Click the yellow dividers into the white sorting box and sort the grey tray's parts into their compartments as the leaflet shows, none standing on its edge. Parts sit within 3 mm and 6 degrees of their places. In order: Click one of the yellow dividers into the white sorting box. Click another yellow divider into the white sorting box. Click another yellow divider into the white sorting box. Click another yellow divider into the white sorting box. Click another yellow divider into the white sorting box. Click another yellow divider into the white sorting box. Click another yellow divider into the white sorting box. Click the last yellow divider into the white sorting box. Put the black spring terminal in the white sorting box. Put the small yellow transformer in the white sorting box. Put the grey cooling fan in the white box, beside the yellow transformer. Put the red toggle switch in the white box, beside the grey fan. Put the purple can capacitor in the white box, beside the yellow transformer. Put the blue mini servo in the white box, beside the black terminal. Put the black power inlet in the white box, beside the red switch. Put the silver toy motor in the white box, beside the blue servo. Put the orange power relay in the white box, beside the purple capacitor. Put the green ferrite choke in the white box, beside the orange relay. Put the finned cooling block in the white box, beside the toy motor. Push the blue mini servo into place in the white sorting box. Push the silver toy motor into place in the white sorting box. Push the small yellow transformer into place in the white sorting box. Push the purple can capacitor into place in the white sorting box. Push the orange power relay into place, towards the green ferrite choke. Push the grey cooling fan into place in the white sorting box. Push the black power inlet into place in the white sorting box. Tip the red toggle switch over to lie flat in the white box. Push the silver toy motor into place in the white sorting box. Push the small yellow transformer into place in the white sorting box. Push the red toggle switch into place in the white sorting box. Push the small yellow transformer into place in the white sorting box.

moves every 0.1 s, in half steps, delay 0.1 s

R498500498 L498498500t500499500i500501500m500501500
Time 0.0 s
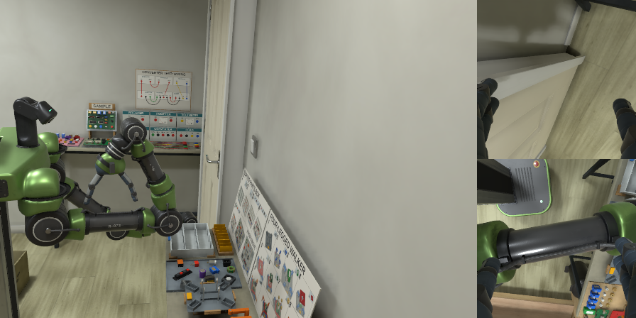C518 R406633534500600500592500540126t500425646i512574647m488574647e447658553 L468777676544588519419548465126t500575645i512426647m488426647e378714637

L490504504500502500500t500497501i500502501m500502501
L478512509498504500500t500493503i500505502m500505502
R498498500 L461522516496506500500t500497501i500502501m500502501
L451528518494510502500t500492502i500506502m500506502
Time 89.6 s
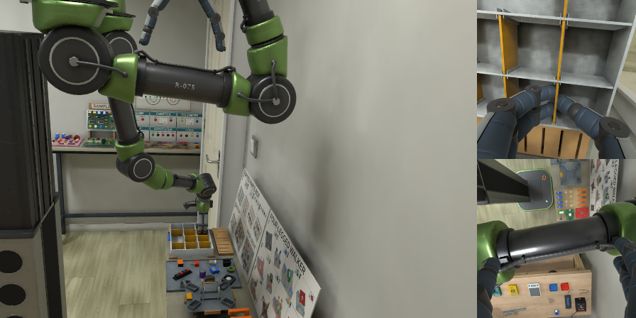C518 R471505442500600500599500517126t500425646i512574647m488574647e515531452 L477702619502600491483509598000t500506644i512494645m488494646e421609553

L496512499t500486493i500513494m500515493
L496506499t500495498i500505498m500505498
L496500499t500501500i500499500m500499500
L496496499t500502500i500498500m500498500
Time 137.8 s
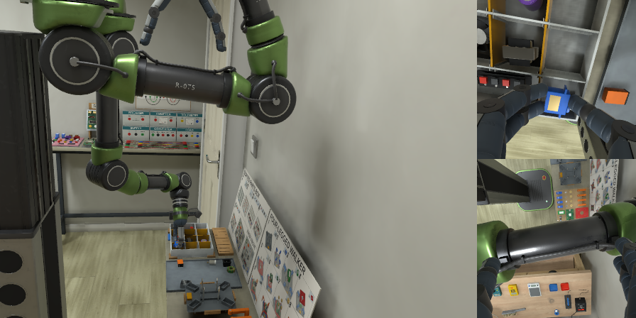C518 R472505443500600500599500517126t500425646i512574647m488574647e515531452 L457697582500600500524500403024t500522646i512482647m488480647e403611535

Lt500503500i500496500m500497500
Lt500503500m500497500
Li500496500
Li500497500
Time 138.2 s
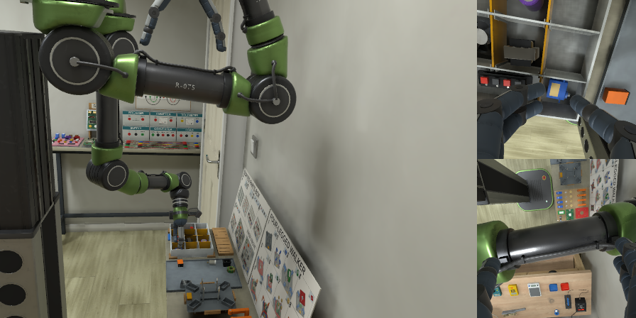C518 R472505443500600500599500517126t500425646i512574647m488574647e515531452 L457697582500600500524500403030t500525646i512478647m488476647e403611535

L500498497
L508490494
L523480489499502501500
L549482478497502500500
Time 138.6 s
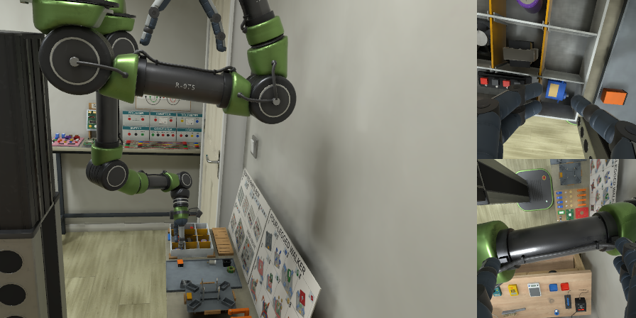C518 R472505443500600500599500517126t500425646i512574647m488574647e515531452 L459695581500600500523500403032t500525646i512476647m488476647e403611535

L576490471496504499500t500499500
L600498461496504499500
L617500455496506499500i500501500m500501500
L626502450494506497500
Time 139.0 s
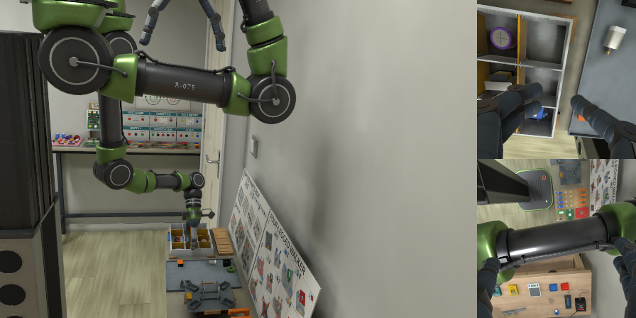C518 R472505443500600500599500517126t500425646i512574647m488574647e515531452 L476695575499600498521498402031t500525646i512476647m488476647e409611541

L626500450493504496500
L613500454493504496500
L599498460494504497500
L576498468
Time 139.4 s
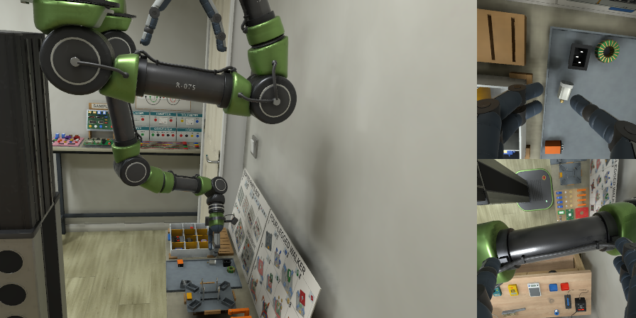C518 R472505443500600500599500517126t500425646i512574647m488574647e515531452 L497695566500600495518495402030t500524646i512477647m488477647e422610548

L555498478497502497500
L530498487
hold
hold
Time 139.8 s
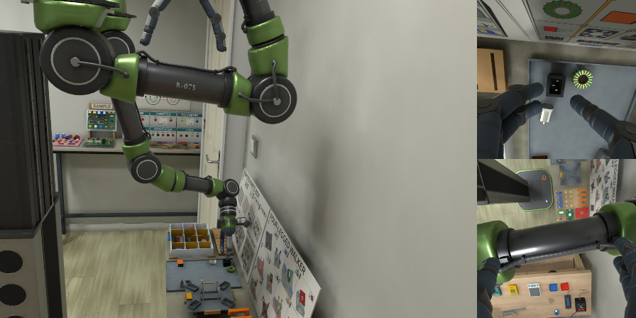C518 R472505443500600500599500517126t500425646i512574647m488574647e515531452 L505695564501600493517493402030t500524646i512477647m488477647e428608550

hold
hold
hold
hold
L500514500
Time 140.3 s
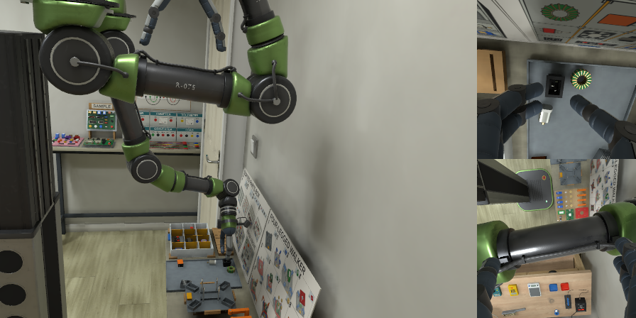C518 R472505443500600500599500517126t500425646i512574647m488574647e515531452 L504695564501600493517493402030t500524646i512477647m488477647e428608550

L500530500500502500500
L499540501
L500538503500504500500
L499526501
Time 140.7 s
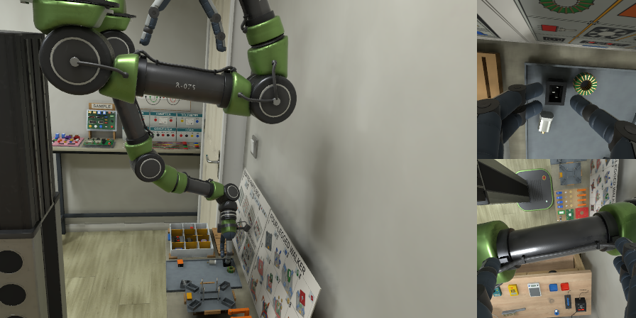C518 R472505443500600500599500517126t500425646i512574647m488574647e515531452 L505701564501600493516493401030t500524646i512477647m488477647e432607552

hold
hold
Lt500496500i500505500m500505500
Lt500495500
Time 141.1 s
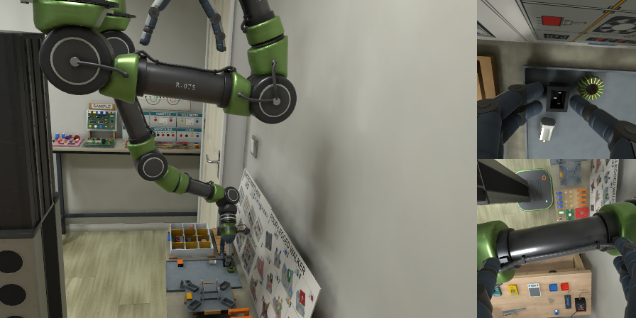C518 R472505443500600500599500517126t500425646i512574647m488574647e515531452 L505703564501600493515493401028t500523646i512478647m488478647e433607552

Lt500495500i500506500m500505500
Lt500495500i500506500m500506500
Lt500498499i500502499m500502499
Lt500494498i500504498m500504498
Lt500491496i500506497m500506497
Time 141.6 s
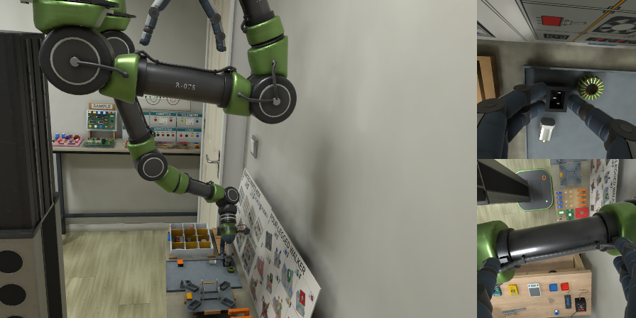C518 R472505443500600500599500517126t500425646i512574647m488574647e515531452 L505703564501600493515493401022t500520646i512481647m488481647e433607552

hold
Lt500491497i500507498m500507498
hold
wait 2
L499478499
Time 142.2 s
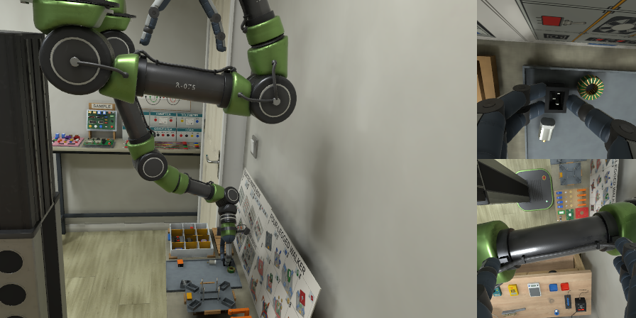C518 R472505443500600500599500517126t500425646i512574647m488574647e515531452 L505703564501600493515493401020t500519645i512482646m488482646e433607552

L496456501500502500500
L478442520504516493500
L452442543510536484500
L424458571518558479500
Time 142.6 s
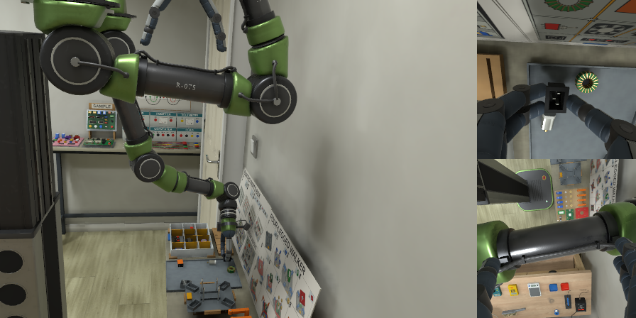C518 R472505443500600500599500517126t500425646i512574647m488574647e515531452 L503696566504600494509494401020t500519645i512482646m488482646e426609550

L404474591525574477500
L393488603530582484500
L392494604531584494500
L392498604528584508500
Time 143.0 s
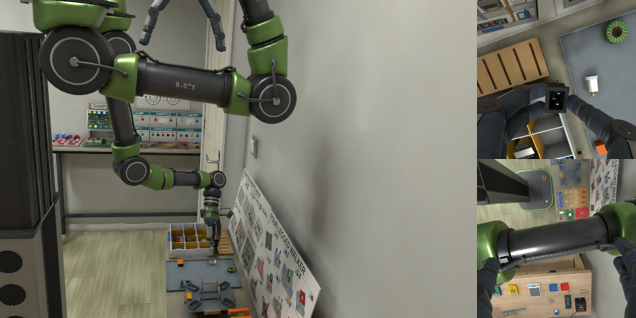C518 R471505443500600500599500517126t500425646i512574647m488574647e515531452 L487691583517598505465511407020t500519645i512482646m488482646e416611547

L393500605524584518500
L393500608514584528500
L393502608506584534500
L399502603493580535500
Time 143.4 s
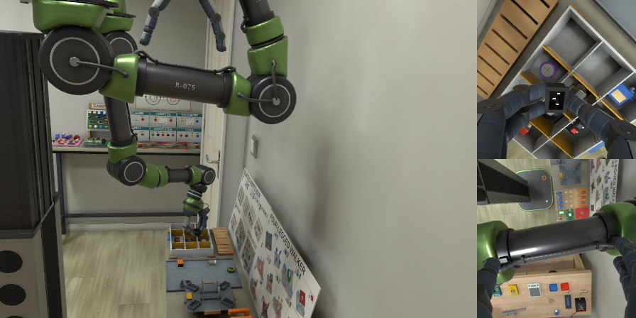C518 R472505443500600500599500517126t500425646i512574647m488574647e515531452 L468691602511599510422515439020t500519645i512482646m488482646e416610550

L409504593485574533500
L428508573483558526500
L448516550487542518500
L469526529493524513500
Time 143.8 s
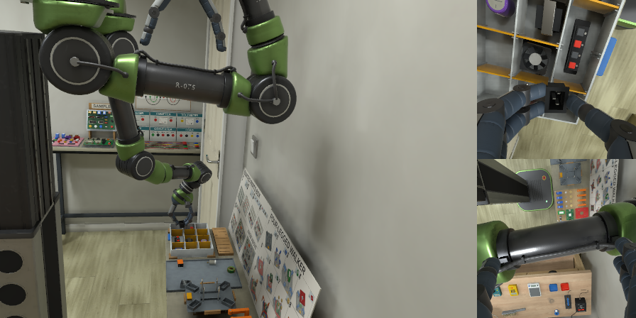C518 R472505443500600500599500517126t500425646i512574647m488574647e515531452 L452693618496600499403496476020t500519645i512482646m488482646e421608559

L486530511
L494522503
hold
hold
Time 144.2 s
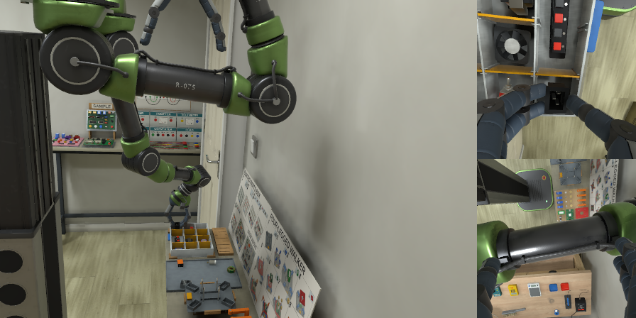C518 R472505443500600500599500517126t500425646i512574647m488574647e515531452 L450697620492600497402492483020t500519645i512482646m488482646e423607562

hold
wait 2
Lt500496499i500504499m500503499
Lt500501500i500501500m500501500
Lt500501500i500498500m500498500
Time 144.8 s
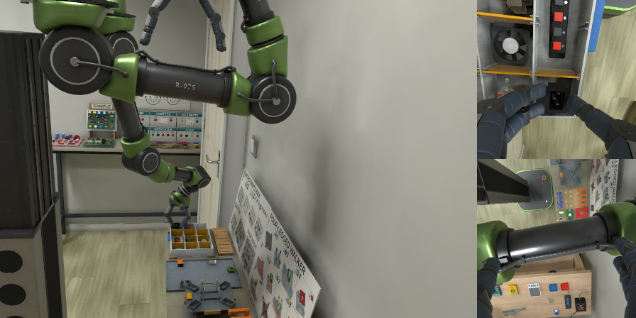C518 R472505443500600500599500517126t500425646i512574647m488574647e515531452 L450698620492600498402492483021t500520645i512481647m488481646e423607562

Lt500502500i500497500m500497500
Lt500502500i500497500m500497500
hold
Lm500498500
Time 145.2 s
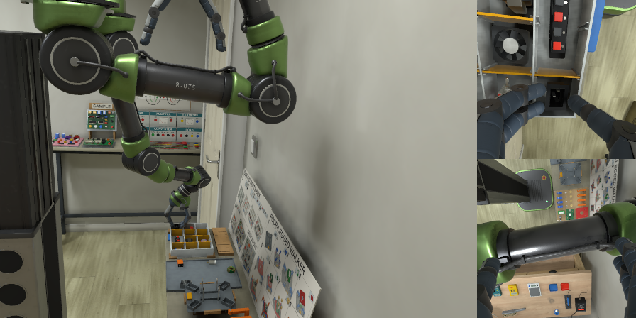C518 R472505443500600500599500517126t500425646i512574647m488574647e515531452 L450697620492600498402492483026t500522645i512479647m488479646e423607562

Li500498500m500498500
L503492494501498499500m500498500
L510478484504492496500m500498500
L524474462508474491500
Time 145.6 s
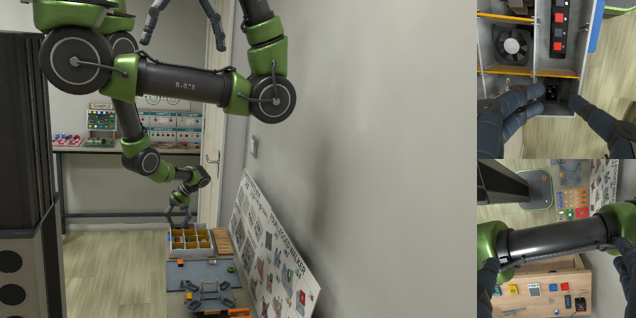C518 R472505443500600500599500517126t500425646i512574647m488574647e515531452 L450697620492600498402492483028t500523645i512478647m488478646e423607562

L542480432514452486500t500501500
L562488406517434480500m500501500
L576494389514420477500m500501500
L581496381505414475500
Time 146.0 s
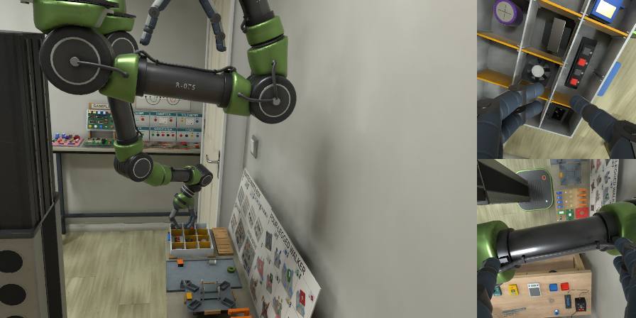C518 R472505443500600500599500517126t500425646i512574647m488574647e515531452 L459694608501600507412504453029t500524645i512477647m488477646e419610553

L584498378497410477500
L587500378490410482500i500501500
L588502379483408489500
L584504383482412496500
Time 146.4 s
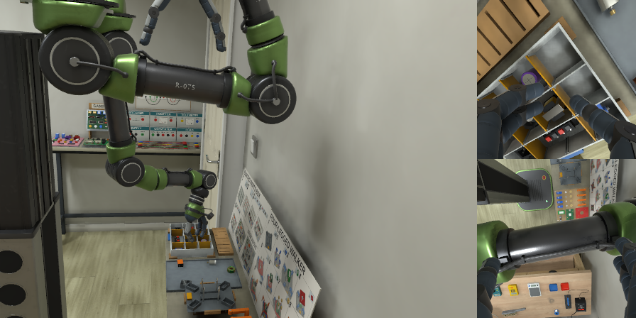C518 R472505443500600500599500517126t500425646i512574647m488574647e515531452 L477694584508599509457511410029t500524645i512478647m488478646e414611545

L578504392482420504500
L566502408484432507500
L550502429487448507500
L532502453490466504500
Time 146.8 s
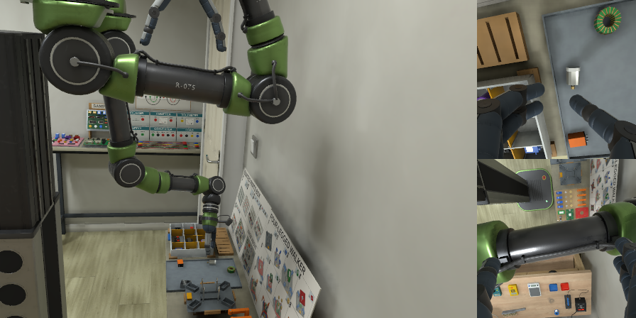C518 R472505443500600500599500517126t500425646i512574647m488574647e515531452 L489694566501600502499502400028t500524645i512478647m488478646e416611544

L517500477496482501500
hold
hold
hold
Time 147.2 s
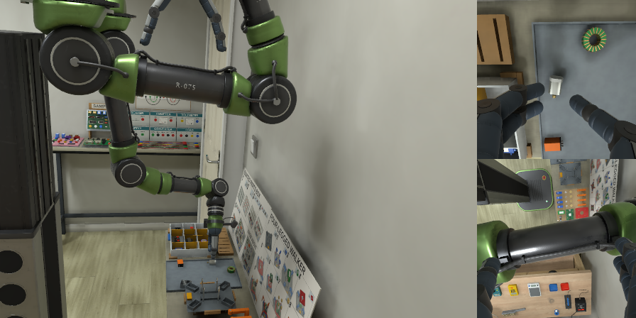C518 R472505443500600500599500517126t500425646i512574647m488574647e515531452 L492694564500600500507500400028t500524645i512478647m488478646e417611544

hold
L499518501500502500500
L500536503500504500500
L500548503500504500500
L499546501499504499500t500497500i500502500m500503500
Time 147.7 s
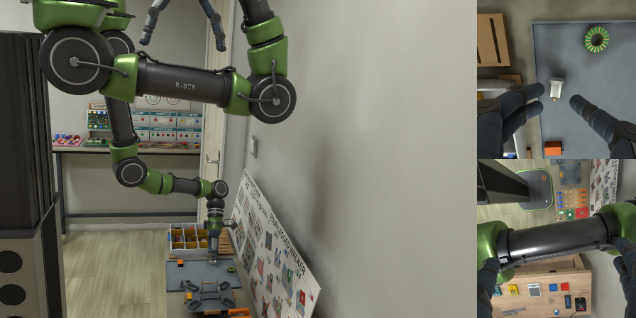C518 R472505443500600500599500517126t500425646i512574647m488574647e515531452 L492699564500600500506500400028t500524645i512478647m488478646e419610546

L500534497t500497499m500501500
L499522493500502500500t500497500i500502500m500502500
L499510490t500498500i500502500
L499504490t500499500i500501500
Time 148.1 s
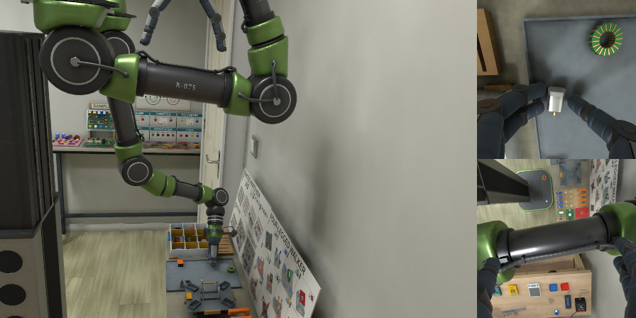C518 R472505443500600500599500517126t500425646i512574647m488574647e515531452 L492705563500600500504500400024t500521645i512480646m488479646e422610547

L499502490t500498500i500503500m500502500
Lt500495498i500506498m500504499
Lt500494498i500507498m500505499
Lt500494498i500508498m500505499
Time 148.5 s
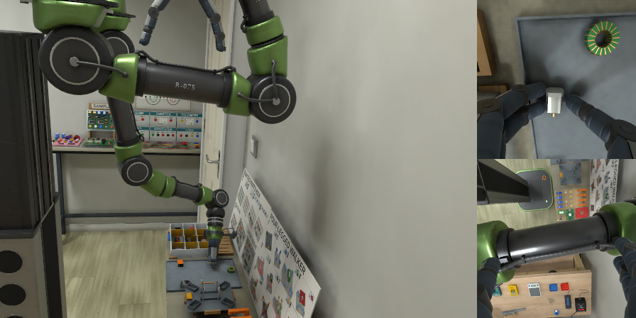C518 R471505443500600500599500517126t500425646i512574647m488574647e515531452 L492705562500600500504500400018t500517644i512481646m488482646e421610547

Lt500495499m500505499
hold
Li500505499m500505499
Lt500495499i500506499m500505499
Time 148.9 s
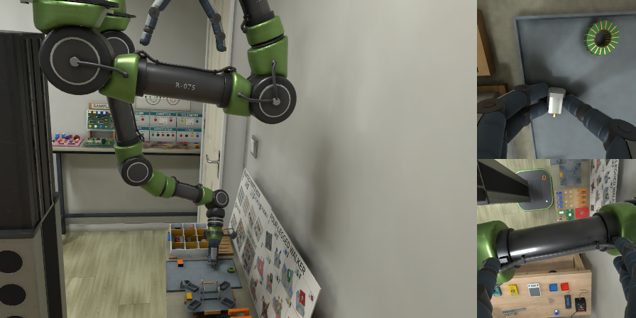C518 R472505443500600500599500517126t500425646i512574647m488574647e515531452 L492705562500600500504500400016t500516644i512483646m488483646e421610547

hold
Lt500494498
Li500507498m500506498
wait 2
L497480500
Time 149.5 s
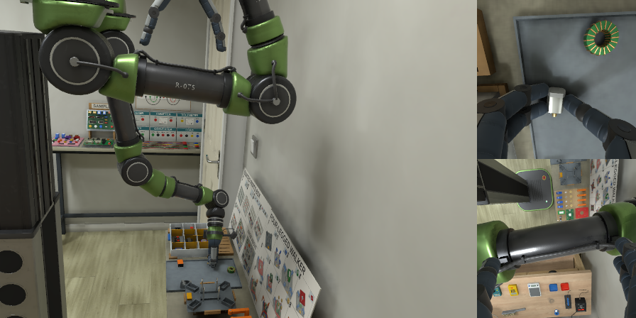C518 R472505443500600500599500517126t500425646i512574647m488574647e515531452 L492705562500600500504500400015t500516644i512483646m488483646e421610547

L496460501499496499500
L492444509499482499500
L479444516500462500500
L466460529500434500500
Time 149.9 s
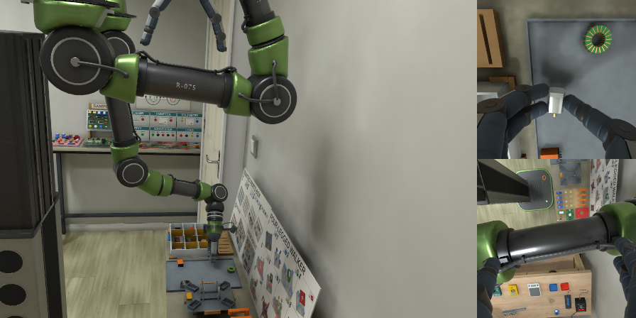C518 R472505443500600500599500517126t500425646i512574647m488574647e515531452 L491697564501600500514500401015t500516644i512483646m488483646e415611544

L456480538500412500500
L452494543500400500500
L451498544500396500500
L451500544500396500500
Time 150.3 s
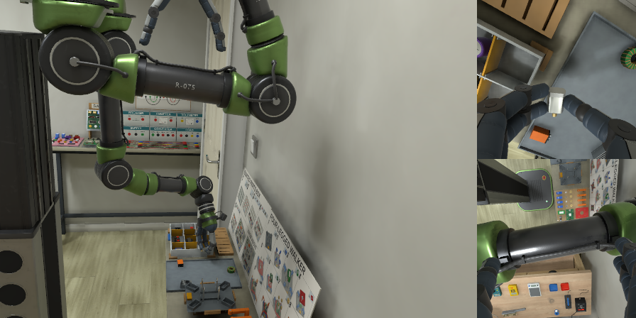C518 R471505443500600500599500517126t500425646i512574647m488574647e515531452 L483695571500600499567499425015t500516644i512484646m488483646e404611537

L452500546500396500500
L452500546501396501500
L452500543503400500500
L458500537503412500500
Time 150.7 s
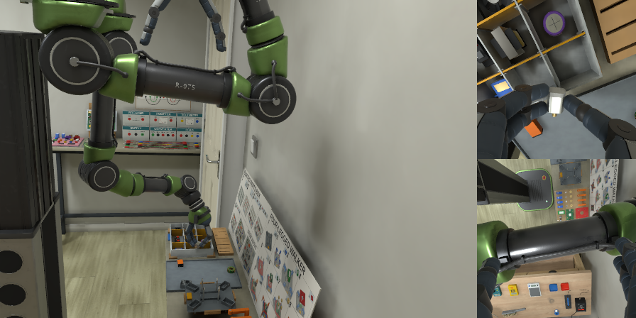C518 R472505443500600500599500517126t500425646i512574647m488574647e515531452 L474695579500600499598500481015t500516644i512484646m488483646e395610530

L468504530503428500500
L480514520503454500500
L487524510503478500500
L493520504
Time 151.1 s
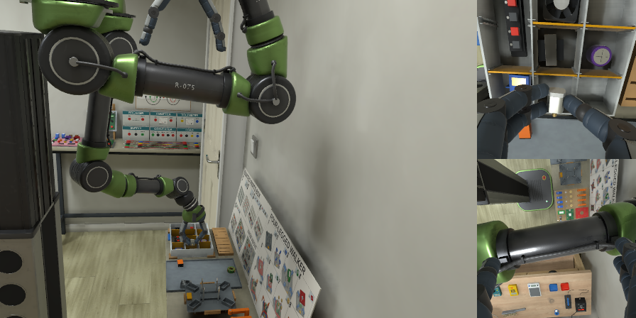C518 R472505443500600500599500517126t500425646i512574647m488574647e515531452 L470697584500600499599500515015t500516644i512484646m488483646e393610527

hold
hold
hold
L497498500501498499500
L496496501501496496500t500495499i500505499m500504499
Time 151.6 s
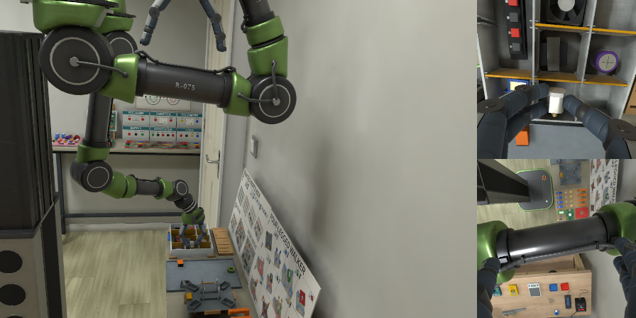C518 R472505443500600500599500517126t500425646i512574647m488574647e515531452 L470698584500600500599500515015t500516644i512484646m488483646e393610527

L496496501501496496500t500498500i500502500m500501500
Lt500501500i500499500m500499500
Lt500502500i500498500m500498500
Lt500503500i500497500m500497500
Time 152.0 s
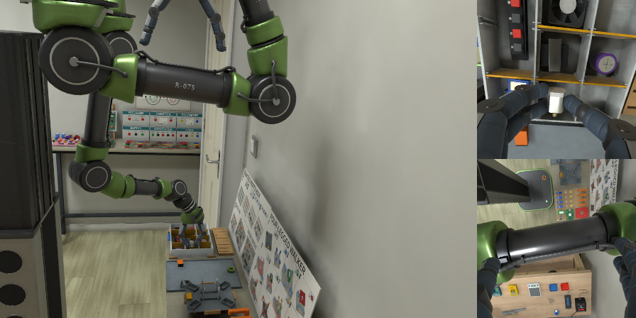C518 R472505443500600500599500517126t500425646i512574647m488574647e515531452 L469698584502600501598498517017t500517645i512482647m488482646e392610526

hold
Lt500503500
hold
L497498497i500498500
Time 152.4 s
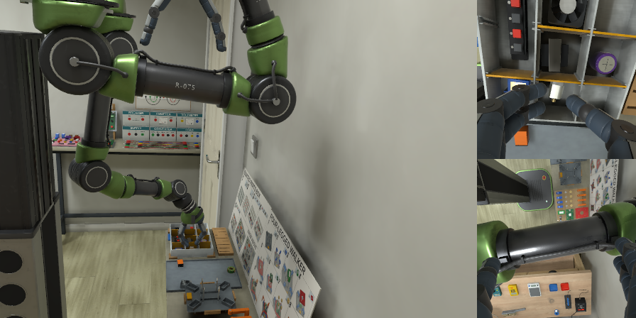C518 R472505443500600500599500517126t500425646i512574647m488574647e515531452 L469698584502600501598498517023t500521645i512481647m488480646e392610526

L496486490
L491474480500498500500i500498500m500499500
L483476452501496501500t500501500
L475486425500494503500m500499500
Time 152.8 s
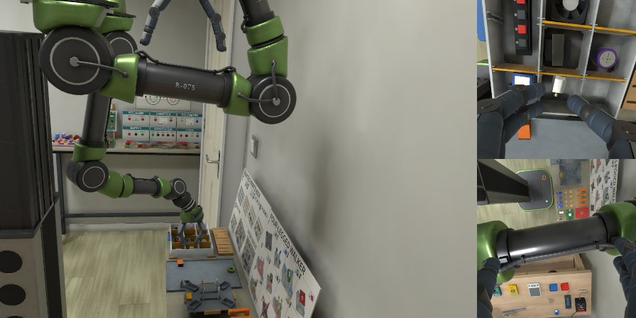C518 R472505443500600500599500517126t500425646i512574647m488574647e515531452 L468695581502600501598498519025t500521645i512479647m488480646e388609524

L473496422499494501500
L481498451
Lt500501500
hold
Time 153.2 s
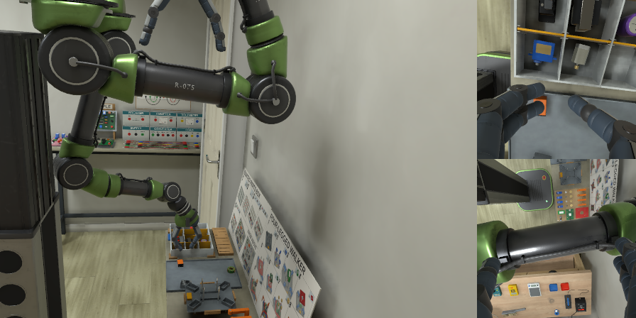C518 R471505443500600500599500517126t500425646i512574647m488574647e515531452 L465694570501600501598499521026t500522645i512479647m488479646e380606522

hold
hold
hold
hold
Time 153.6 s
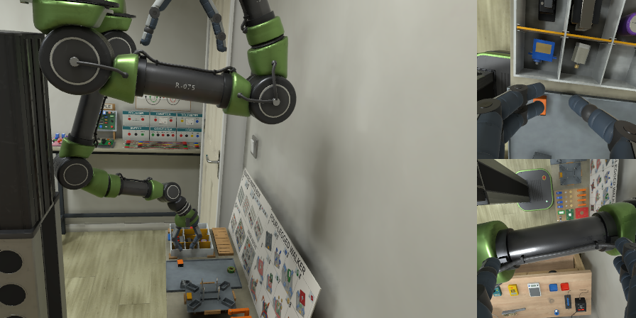C518 R472505443500600500599500517126t500425646i512574647m488574647e515531452 L465694571501600500598499521027t500523645i512479647m488479646e380606522

hold
hold
L497498500
hold
hold
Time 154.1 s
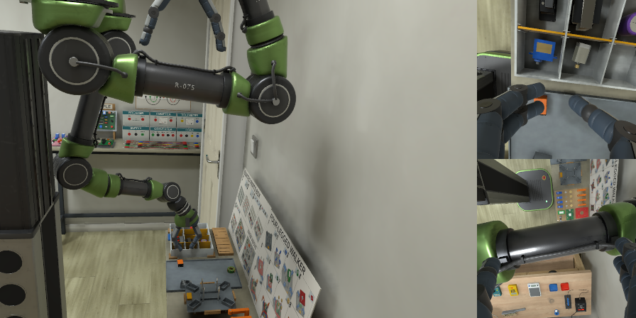C518 R472505443500600500599500517126t500425646i512574647m488574647e515531452 L465694571501600500598499521027t500523645i512479647m488479646e380606522

hold
hold
L497500497500516500500i500499500m500499500
L497500494501534499500
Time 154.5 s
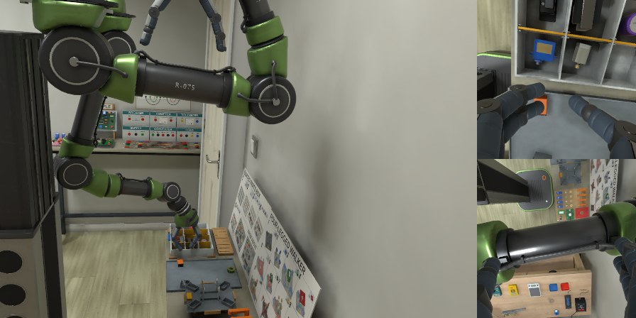C518 R472505443500600500599500517126t500425646i512574647m488574647e515531452 L465694571501600500598499519027t500523645i512479647m488479646e380606522

L496500493501558499500
L496500490501576499500
L496500490501590499500
L496500487501598499500
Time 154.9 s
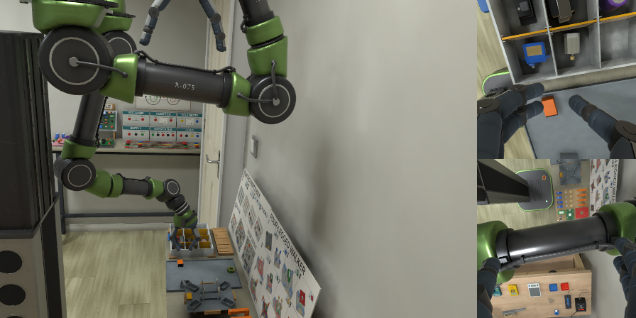C518 R472505443500600500599500517126t500425646i512574647m488574647e515531452 L464695569502600501597499476027t500523645i512478647m488478646e384607521

L496498487503602497500
L496498487504604499500
L494500489504604499500
L494500489504604501500
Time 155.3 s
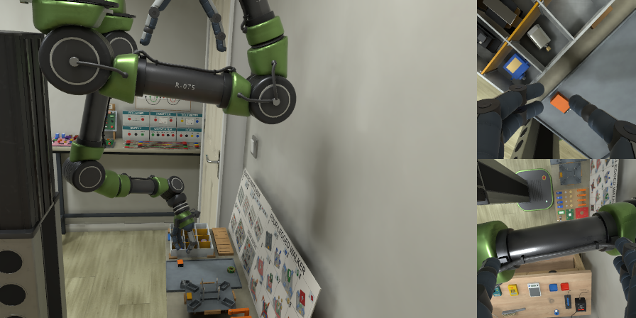C518 R472505443500600500599500517126t500425646i512574647m488574647e515531452 L464695567504600502563499422027t500523645i512478647m488478646e390609524

L494500489504604501500
L494500489504602501500
L494500489504602501500
L494500489504602501500
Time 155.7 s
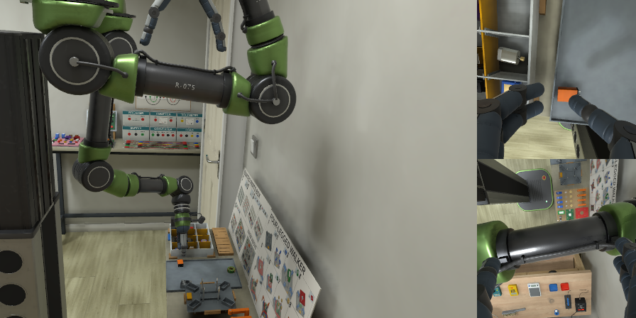C518 R472505443500600500599500517126t500425646i512574647m488574647e515531452 L463695565506600503503502400027t500523645i512478647m488478646e395610530

L496498487507602501500
L494498486507602501500
L496498487507602501500
L496500487507602501500
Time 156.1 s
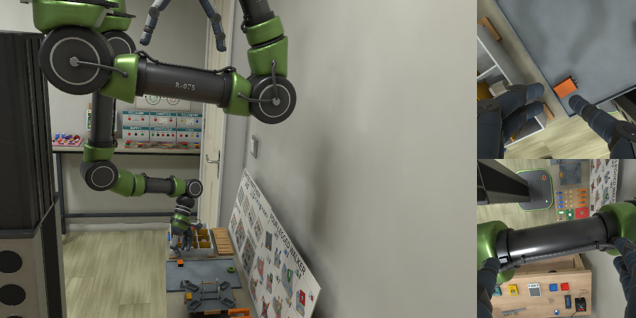C518 R472505443500600500599500517126t500425646i512574647m488574647e515531452 L462695562507600503442507419027t500523645i512478647m488478646e397611534

L496500487507598501500
L496500487507590501500
L496498490506572503500
L496498493504552501500
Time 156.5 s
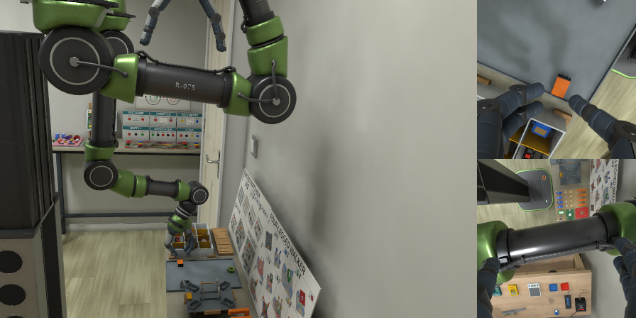C518 R472505443500600500599500517126t500425646i512574647m488574647e515531452 L462695560508600503407508463027t500523645i512478647m488478646e397611536

L497498497503530500500
hold
L499500499
hold
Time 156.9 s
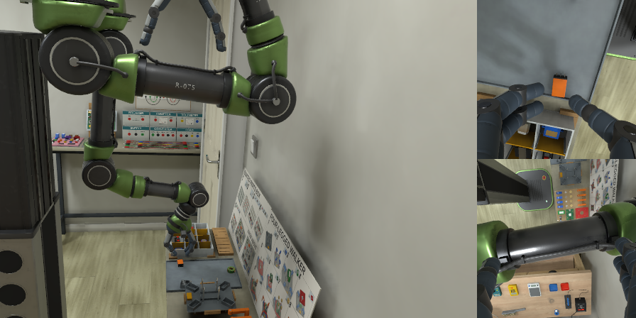C518 R472505443500600500599500517126t500425646i512574647m488574647e515531452 L461695560508600503403509476027t500523645i512478647m488478646e396611536

hold
L499510499499500507500
L500522497497500511500
L501534499496500513500
L501542499
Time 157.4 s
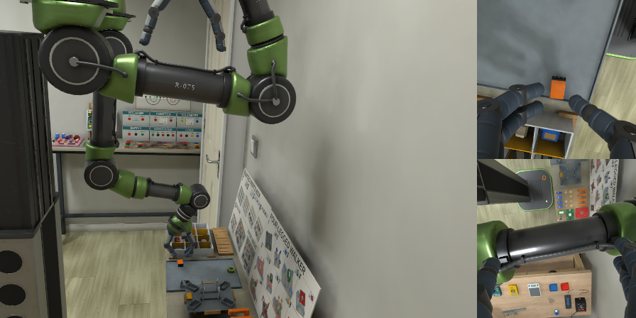C518 R472505443500600500599500517126t500425646i512574647m488574647e515531452 L461697560504600502403504476027t500523645i512478647m488478646e400611537

L500540500497500506500
L497534500
L497520500
hold
